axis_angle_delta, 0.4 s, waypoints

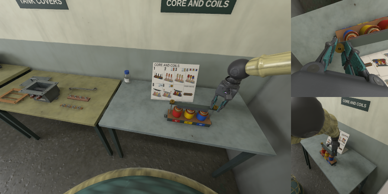R 635 -303 164, 0 0 -100, 53 85 0, 24. Base. Camera 131 16 643, 72 13 -68, 18 -98 0

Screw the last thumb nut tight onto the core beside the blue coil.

position: 0.1 0.0 0.0; rotation: 0.00 0.00 1.00 12.3; gripper: 1.8
base: 0.0 0.0 0.0
